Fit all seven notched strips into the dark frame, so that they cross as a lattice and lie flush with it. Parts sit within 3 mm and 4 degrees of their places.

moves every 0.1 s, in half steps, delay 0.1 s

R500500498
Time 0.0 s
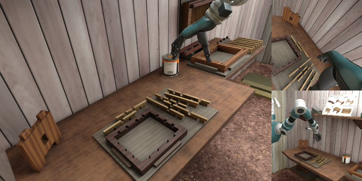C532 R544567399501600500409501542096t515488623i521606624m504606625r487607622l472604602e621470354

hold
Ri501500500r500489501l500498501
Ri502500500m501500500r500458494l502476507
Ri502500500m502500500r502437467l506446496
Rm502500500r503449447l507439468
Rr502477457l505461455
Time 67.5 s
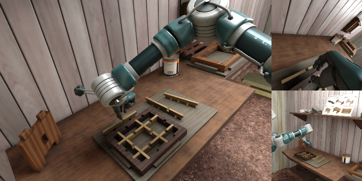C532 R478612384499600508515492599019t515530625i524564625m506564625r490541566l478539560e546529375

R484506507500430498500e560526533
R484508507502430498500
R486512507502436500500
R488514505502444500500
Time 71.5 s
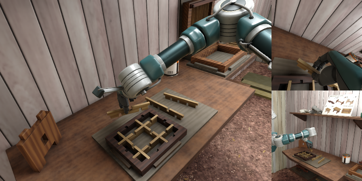C532 R483608385497600507477492597005t515538624i524558626m506558625r490541556l478541551e565533383

R556504491498570500500
R556506491498570500500e484502497
R556508489500568500500
R556510489500568500500
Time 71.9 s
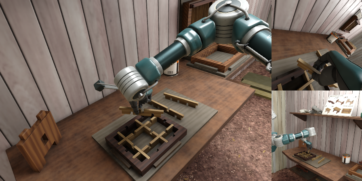C532 R493609384500600507518493598005t515538624i524558625m506558625r490543556l478541551e562534383

R554514492500566500500
R548518494500560500500e494516502
R540526494500550500500e492504498
R530532495500538500500e490500496
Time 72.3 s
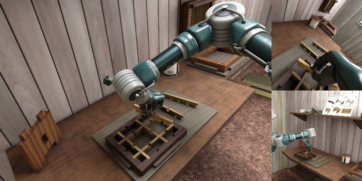C532 R505612382503600507563493577005t515538624i524558625m506558625r490543556l478541551e560536383

R520526495500524498500
R508514496
R502504498500502500500
hold
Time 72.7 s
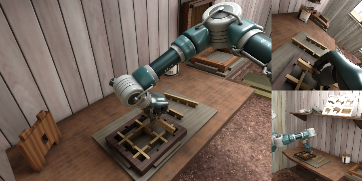C532 R508617382504600507574492567005t515538624i524558625m506558625r490543556l478541551e558537382

hold
hold
R500502498
R498508498498498498500
R498510500
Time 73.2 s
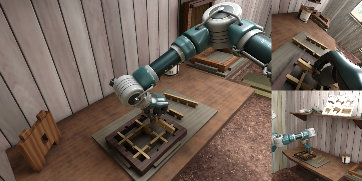C532 R508617382504600507574493567005t515538624i524558625m506558625r490543556l478541551e559537382

R498510500500498498500
R500510498500498498500
R502512498
R502512498
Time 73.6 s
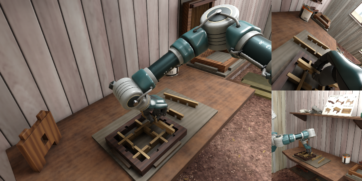C532 R508619382505600506572492568005t515538624i524558625m506558625r490543556l478541551e557538382

R500510498498500500500
R500510498498500498500
R500510498498500498500
R500508498498500498500
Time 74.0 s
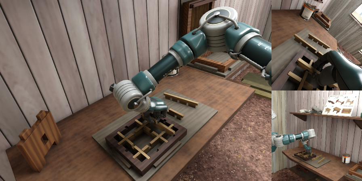C532 R508622382506600504572492569005t515538624i524558625m506558625r490543556l478541551e557540382

hold
Rt501513496
hold
hold
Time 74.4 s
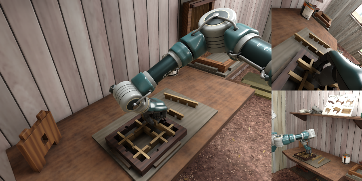C532 R508623382507600503572493569005t515537624i524557625m506558625r490543556l478541551e557540382

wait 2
R500500496
R500502496
R500504496
R500504498
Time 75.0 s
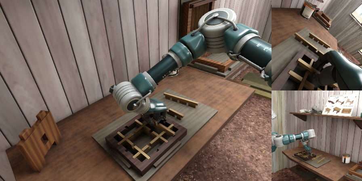C532 R508623382507600503572493569005t515538624i524557625m506558625r490543556l478541551e556541382

R500504498
R502504498
R502504498
R502506498
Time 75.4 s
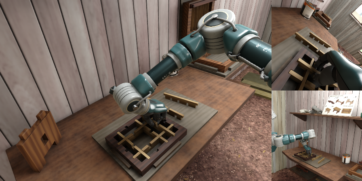C532 R508625382507600503572493569005t515537624i524557625m506558625r490543556l478541551e556541382

R500508498
R500510498
R500510498
hold
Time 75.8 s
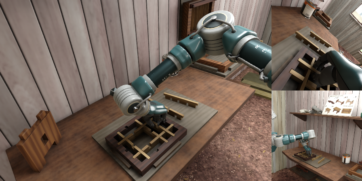C532 R508626382507600503572493569005t515537624i524557625m506557625r490543556l478541551e556542382

hold
hold
Rt501512496i499494498
R500496496t500505499i500497500m500497499
Rt500499500i500501500m500501500
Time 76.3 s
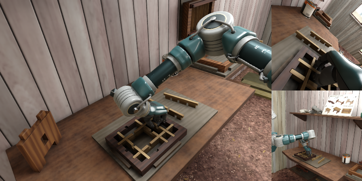C532 R508627382507600503572493569005t514537624i524557625m506557625r490543556l478541551e555543383

Rt500499500
R500498498t500498500i500502500m500502500
Rt500498500i500502500m500502500
Rt500497500i500503500m500503500
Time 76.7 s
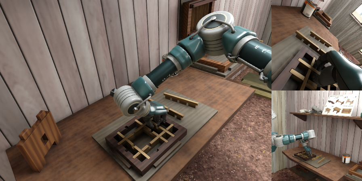C532 R508627382507600503572493569010t514535625i524560625m506560626r490543556l478541551e556542382

Rt500496500r500499502l500499501
Ri500501500r500499504l500499503
Rt501499500i500499500m500499500r500497505l501497504
R502476498t501498500i500502500m500502500r500499506l501499505
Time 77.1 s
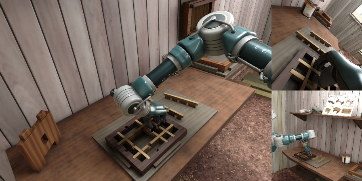C532 R508627382507600503572493569016t514531625i524562625m506562626r490542559l478540553e556542382

R502446498r500500504
R506432510r500501503l500500503
R515442527r500500502
R528462553r500500502l500500502
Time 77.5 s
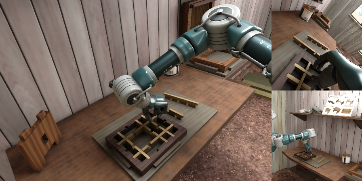C532 R509617384507600503572493569019t515530625i524564625m506564626r490541564l479539558e558538383

R537480574502498500500
R542496584502498502500r500499501
R542510582502498502500r500499501e557504511
R535520568502498502500e542508508
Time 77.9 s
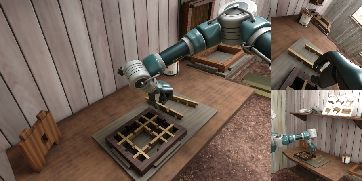C532 R516614399506600504572493569019t515530625i524564625m506564626r490540566l478539559e569537385

R526526553e522510505
R515522529e512512503
hold
R502500498
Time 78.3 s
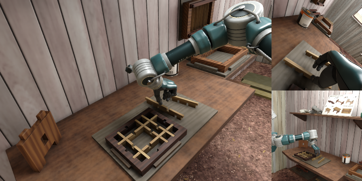C532 R521619408505600504571493570019t515530625i524564625m506564626r490540566l478539559e575538386

hold
hold
R500510496
R500522496502498500500
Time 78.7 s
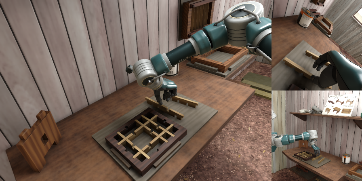C532 R521619408505600504571493570019t515530625i524564625m506564626r490540566l478539559e576538386

R500532496
R500530496t500504500i500497500m500497500
R500524498t500506500i500495500m500495500
R500516498t500506500i500495500m500494500
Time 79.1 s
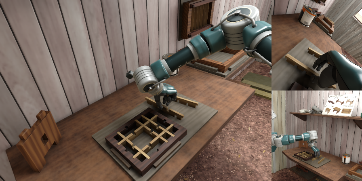C532 R521625408505600505570493571016t515531625i524562625m506563626r490540566l478539559e574541387

Rt500506500i500495500m500494500
R500502498t500506500i500495500m500494500
Rt500501500i500494500m500499500
Rt500506498i499498499m500498498
